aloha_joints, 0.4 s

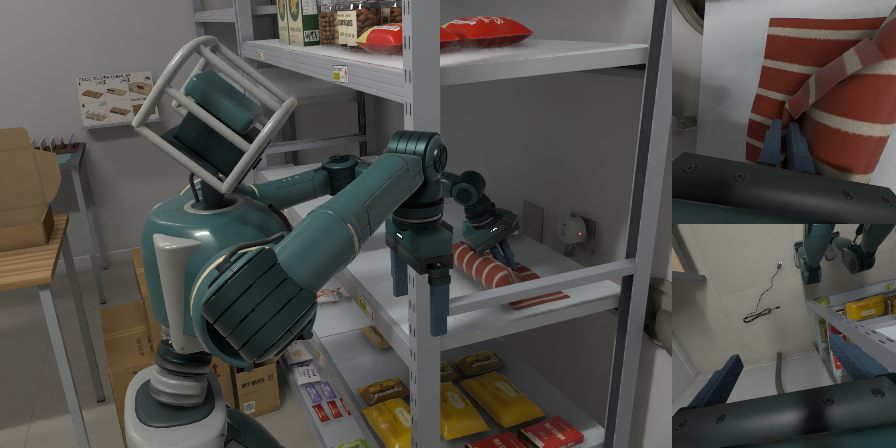R joints 19 118 16 125 -46 101 -141, 255 -329 213, 0 0 -100, 0 100 0, 110. L joints 96 17 -97 63 85 -64 137, 660 67 31, 41 -15 -90, -91 0 -42, 9. Torso joints 325. Base. Camera -51 -993 601, 27 90 -34, 95 -30 -6
[1.670, 0.294, -1.696, 1.105, 1.483, -1.122, 2.391, 0.08, 0.340, 2.060, 0.277, 2.182, -0.808, 1.767, -2.468, 1.00, 0.325, 0.000, 0.000, 0.000]

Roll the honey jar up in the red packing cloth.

[1.688, 0.293, -1.733, 1.108, 1.505, -1.098, 2.396, 0.23, 0.340, 2.061, 0.279, 2.180, -0.806, 1.768, -2.469, 1.00, 0.325, 0.000, 0.000, 0.000]
